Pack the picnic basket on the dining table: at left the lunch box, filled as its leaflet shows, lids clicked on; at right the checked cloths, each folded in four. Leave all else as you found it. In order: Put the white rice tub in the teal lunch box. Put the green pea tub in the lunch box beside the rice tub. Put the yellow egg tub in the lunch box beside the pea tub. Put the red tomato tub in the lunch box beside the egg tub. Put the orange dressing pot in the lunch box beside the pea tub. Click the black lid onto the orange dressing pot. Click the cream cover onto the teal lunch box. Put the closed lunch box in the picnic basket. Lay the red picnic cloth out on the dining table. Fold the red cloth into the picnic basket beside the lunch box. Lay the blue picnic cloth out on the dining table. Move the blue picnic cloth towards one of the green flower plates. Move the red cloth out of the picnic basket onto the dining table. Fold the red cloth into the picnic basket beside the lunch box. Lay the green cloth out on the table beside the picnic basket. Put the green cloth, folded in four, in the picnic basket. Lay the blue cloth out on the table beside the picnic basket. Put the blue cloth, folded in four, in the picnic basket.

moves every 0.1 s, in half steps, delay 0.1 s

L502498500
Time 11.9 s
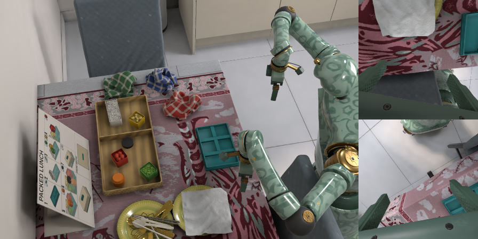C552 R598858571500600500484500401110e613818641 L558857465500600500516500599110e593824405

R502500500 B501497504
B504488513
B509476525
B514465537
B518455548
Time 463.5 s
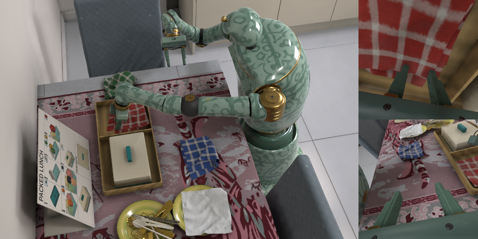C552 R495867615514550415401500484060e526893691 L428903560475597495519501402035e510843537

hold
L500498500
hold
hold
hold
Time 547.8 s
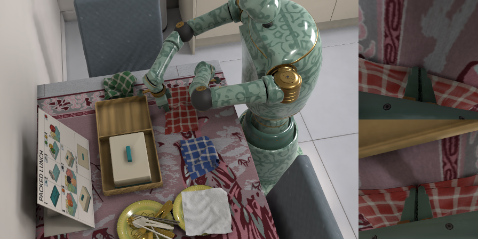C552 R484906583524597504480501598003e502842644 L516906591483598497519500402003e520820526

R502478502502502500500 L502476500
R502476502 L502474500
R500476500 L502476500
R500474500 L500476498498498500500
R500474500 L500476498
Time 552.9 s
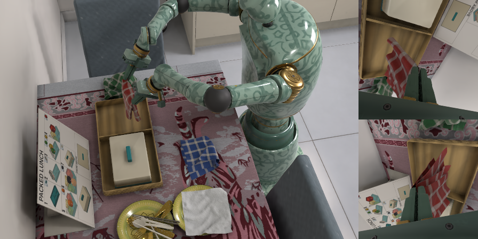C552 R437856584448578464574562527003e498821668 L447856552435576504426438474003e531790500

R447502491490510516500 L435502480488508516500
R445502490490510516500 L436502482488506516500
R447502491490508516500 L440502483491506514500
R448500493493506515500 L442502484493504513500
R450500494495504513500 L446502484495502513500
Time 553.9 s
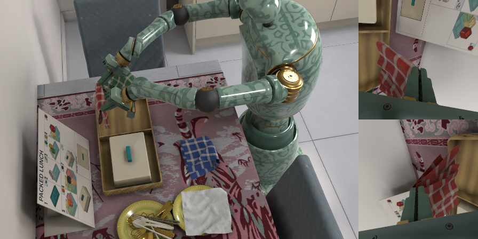C552 R411858578430559461560579512003e498827654 L417858546420560502440421489003e523805512

R470498498500502508500 L471498490499498506500
R476498499 L479500492499498506500
R482500500501500504500 L483500492
R485500501 L489500496
R493500505500502502500 L495500497502498502500
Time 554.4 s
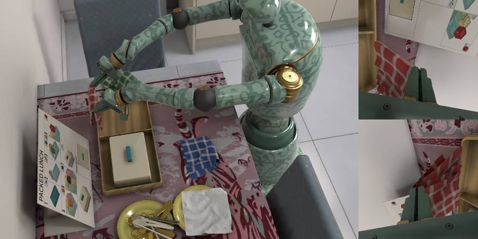C552 R405858577427556460557582512003e498826648 L411859544418557501443419489003e522809517

R497496503
hold
hold
hold
hold
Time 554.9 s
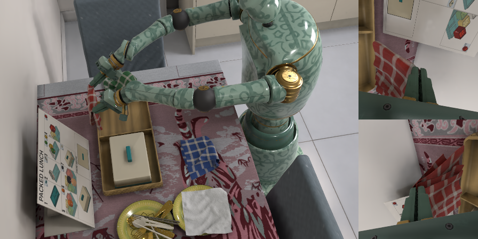C552 R404858577427555460556582511003e498826647 L411859544417556501444418489003e522810517

hold
hold
hold
hold
hold
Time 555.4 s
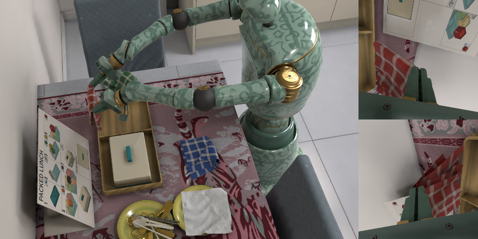C552 R404858577427555460556582511003e498826647 L411859544417556501444418489003e522810517

hold
hold
hold
hold
R495502505502500502500 L497500497
R489506504 L493502496500498502500
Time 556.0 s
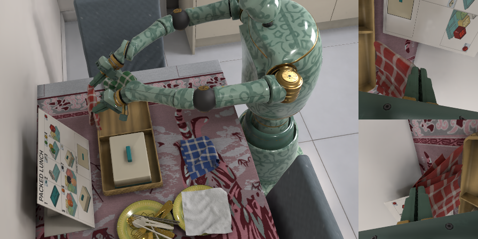C552 R404858577427555460556582511003e498826647 L410859544417556501444418489003e522810518

R483510505501502504500 L486508497
R479510504 L480510496499498504500
R475512503501502504500 L477510495499498506500
R476512505501502506500 L478512495
R482514506 L485514495499498504500
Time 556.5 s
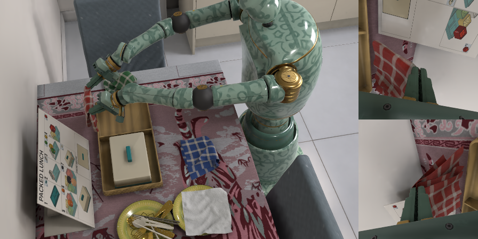C552 R399861576425553460554584511003e499827640 L405861544416554501446416490003e520817526

R489518506501502504500 L491518496
R497522505502502502500 L499522496
R503526507 L507524497
R510526508502502498500 L515524499
R518524512503502497500 L522524501501498496500
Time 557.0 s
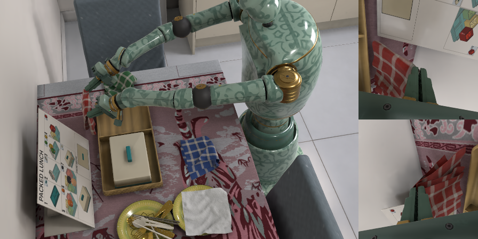C552 R398867576424551460552585511003e500830639 L404867544415553501448415490003e521821528

R524522513e493512542 L528522502
R528522512501502496500 L532522503503498495500
R532526513502500492500 L536524504504498493500
R534526513504500493500 L538524504502498492500e504482470
R536526514504502493500 L540526504502498492500e503484474
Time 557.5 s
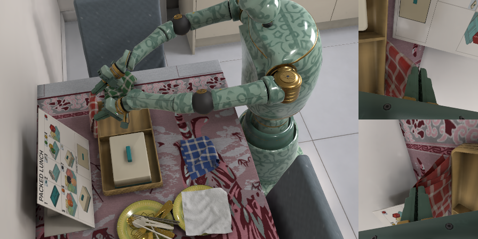C552 R405873578427555460556582511003e499834649 L412873546417556501444418489003e521818519

R538528514504502493500 L540526504502498492500
R538528514504500491500 L542528505504498491500
R538528514504500491500 L542528505504498491500
R538530514504502491500 L542528505502498490500
R538530514504502491500 L540528504502498490500
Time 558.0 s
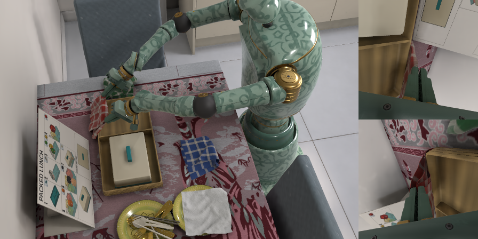C552 R415881580431561462561578513003e501838656 L422881548422562502438422488003e523816513

R538530514504502491500 L540528506502498490500
R538528514504500491500 L542528507502498490500
R538528514502500490500 L542526505502498490500
R538530514502502490500 L542528505502498490500
R536528512504502493500 L540528504502498490500
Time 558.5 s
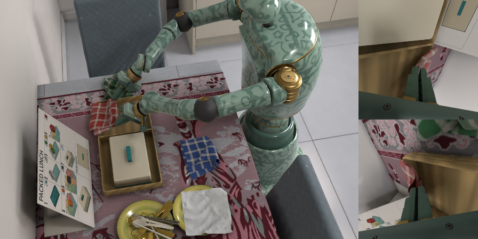C552 R426888582436567462568573513003e503842662 L432888550427568503432428487003e524816509

R536528512504500491500 L540526506502498490500
R534524513504500491500 L538524506502498490500
R534524513504502491500 L538522506502498490500
R534522511504502491500 L536522504502498490500
R532520511504500491500 L536520504502496490500e501494496
